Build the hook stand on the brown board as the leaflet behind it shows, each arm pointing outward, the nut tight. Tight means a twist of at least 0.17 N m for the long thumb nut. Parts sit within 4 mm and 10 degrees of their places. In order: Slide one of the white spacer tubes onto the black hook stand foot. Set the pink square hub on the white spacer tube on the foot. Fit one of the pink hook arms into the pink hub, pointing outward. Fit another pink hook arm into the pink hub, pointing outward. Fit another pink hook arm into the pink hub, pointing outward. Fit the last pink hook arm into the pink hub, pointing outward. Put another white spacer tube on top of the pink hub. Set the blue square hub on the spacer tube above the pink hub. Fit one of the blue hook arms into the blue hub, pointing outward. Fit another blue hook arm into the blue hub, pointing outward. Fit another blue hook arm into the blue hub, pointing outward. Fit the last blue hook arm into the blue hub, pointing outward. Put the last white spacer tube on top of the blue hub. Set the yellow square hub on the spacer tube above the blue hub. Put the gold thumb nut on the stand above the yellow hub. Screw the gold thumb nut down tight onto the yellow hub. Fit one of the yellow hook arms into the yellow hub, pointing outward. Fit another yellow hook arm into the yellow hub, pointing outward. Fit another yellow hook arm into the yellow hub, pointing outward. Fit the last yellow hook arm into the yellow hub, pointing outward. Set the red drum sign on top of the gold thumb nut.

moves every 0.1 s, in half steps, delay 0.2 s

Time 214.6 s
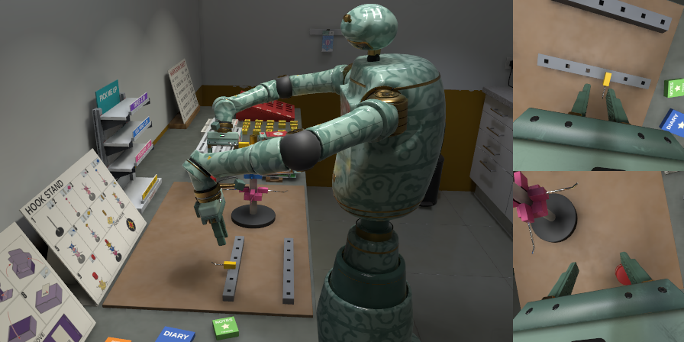C523 R470662635497590458400500505077e529601701 L479669520526597498493500400030e526591487

L502504496
hold
hold
L502506501
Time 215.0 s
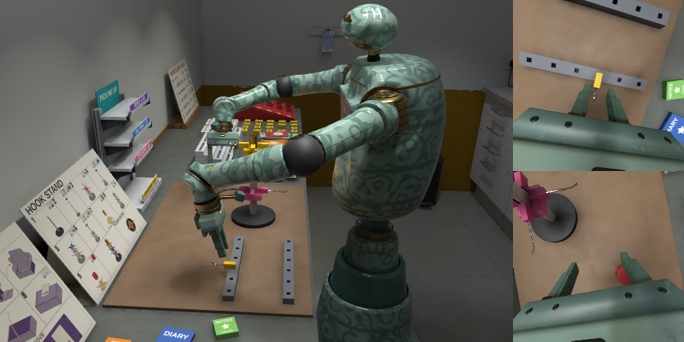C523 R470662636498590458400500505077e529601701 L480673515526597498493500400030e527593487

L505516504
L507530503502500501500
L510538502
L511536500
L508530501
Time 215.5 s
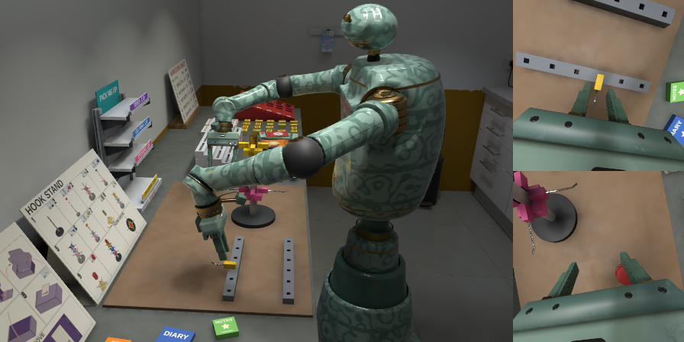C523 R470662636498590457400500505077e529601701 L480677516526597499493501400030e527595487

L506520500
L504512500
hold
L502500501
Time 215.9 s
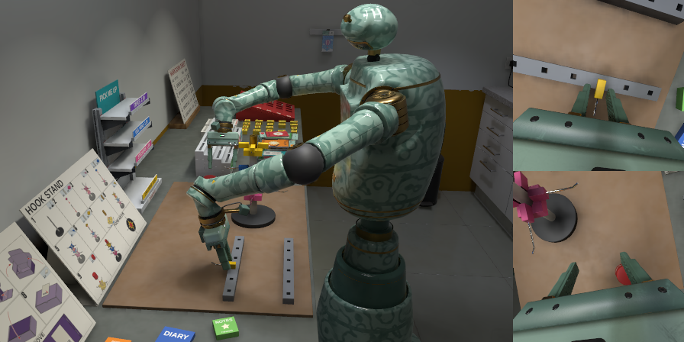C523 R470662636498590458400500505077e529601701 L482684516526597499493501400030e527599487

hold
hold
R502498501500500500489 L500498500500500500470
hold
hold
